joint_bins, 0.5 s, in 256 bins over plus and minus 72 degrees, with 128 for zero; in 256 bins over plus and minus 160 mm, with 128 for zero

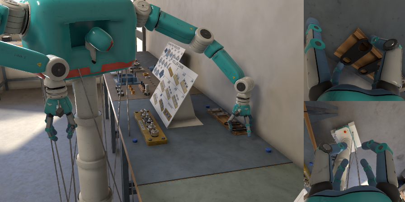R joints 73 64 -98 134 68 -67 -116, 293 -238 201, -1 0 -100, -90 -43 1, 44, tips 0 -29 123, 29 0 123, 0 29 123, -29 0 123. L joints 43 57 -82 46 -79 50 -124, 430 565 21, 0 1 -100, -44 -90 0, 78, tips 0 46 123, 85 0 117, 0 -46 123, -86 0 117. Torso joints 668. Base. Camera 1090 -533 597, -72 60 -34, 64 76 -1

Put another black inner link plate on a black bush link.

128 128 128 128 128 128 128 90 128 128 128 128 128 128 128 128 128 128 128 128 134 147 119 181 106 124 146 128 128 129 129 125 128 130 128 128 128 130 128 129 128 128 128 128
